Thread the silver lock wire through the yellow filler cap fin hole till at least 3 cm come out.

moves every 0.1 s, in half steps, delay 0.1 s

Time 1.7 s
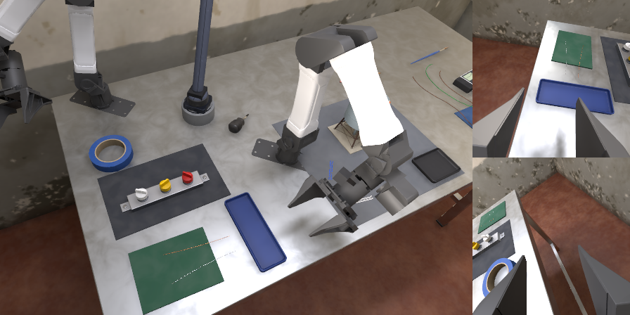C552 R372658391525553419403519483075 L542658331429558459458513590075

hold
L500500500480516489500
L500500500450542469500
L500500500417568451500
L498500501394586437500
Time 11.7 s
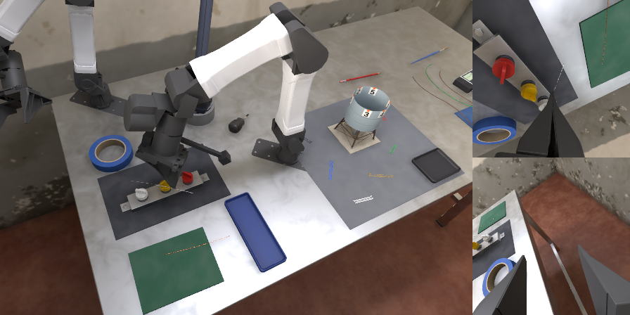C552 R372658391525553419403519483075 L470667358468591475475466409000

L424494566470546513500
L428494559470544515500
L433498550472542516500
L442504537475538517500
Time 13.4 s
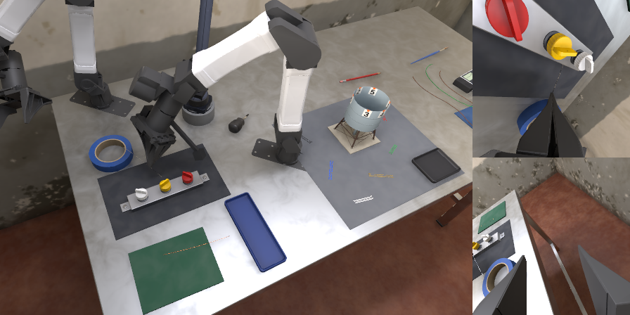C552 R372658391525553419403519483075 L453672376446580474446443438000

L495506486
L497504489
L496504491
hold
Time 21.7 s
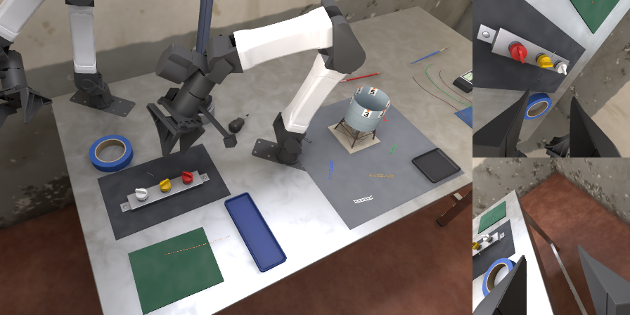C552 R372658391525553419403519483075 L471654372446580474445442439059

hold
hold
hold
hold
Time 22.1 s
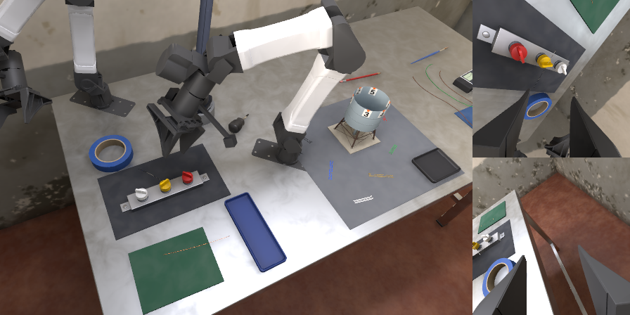C552 R372658391525553419403519483075 L471654372446580474445442439059

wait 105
L505500497
hold
hold
hold
hold
hold
hold
hold
hold
hold
hold
hold
hold
hold
hold
hold
hold
hold
hold
hold
hold
hold
hold
hold
hold
hold
hold
hold
hold
hold
hold
hold
hold
hold
hold
hold
done
